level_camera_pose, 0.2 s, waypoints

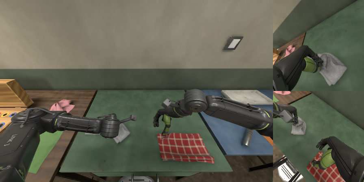R 117 441 220, -21 87 -45, -32 37 87, 48, tips 15 15 124, 24 78 126, 7 78 125, -10 40 66, -22 39 59. L -128 523 275, 0 100 2, 40 2 -92, 0, tips 14 -37 125, 24 -48 125, 5 -50 125, -10 -43 56, -22 -42 51. Base. Head 0 41. Camera 1412, 0 66 75, 100 0 0
R529610305479587455468537587048t500500500i500500500m500500500r500500500l500500500 L468631319500600502540502408000t500500500i500500500m500500500r500500500l500500500 B500500500 E500500

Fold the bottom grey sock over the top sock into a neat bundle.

R530610305480587455468538587048l501500500 L472636318500600505540505408000t502482494i498507497m500507496l501501500
